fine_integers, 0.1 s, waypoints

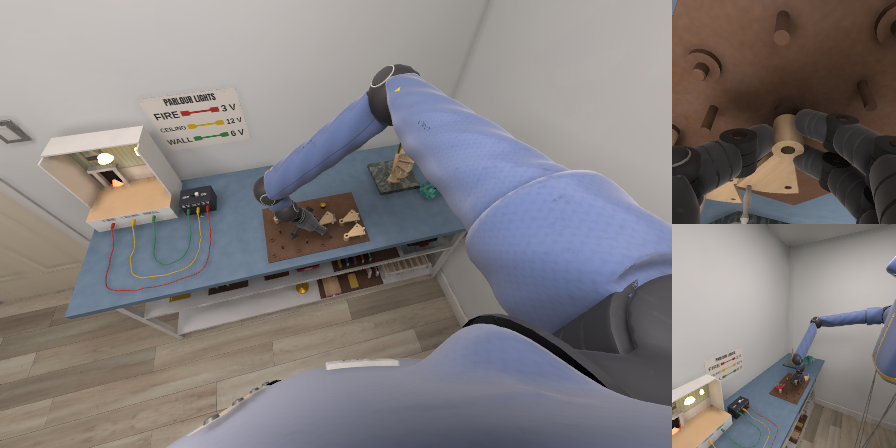R 751 -104 44, 29 -41 -87, 82 58 0, 13, tips 0 -18 176, 15 17 177, -15 18 177. Base. Head -14 54. Camera 130 -22 934, 56 -14 -82, -25 -97 0
75068,-10378,4409,12198,23651,-3303,1273,0,-1769,17572,1517,1713,17713,-1517,1796,17733,0,0,0,-2510,9482

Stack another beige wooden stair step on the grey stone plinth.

75249,-10802,8685,12203,23635,-3329,0,0,-1369,17472,1517,1413,17713,-1517,1396,17633,-80,-5,8,-2448,9452
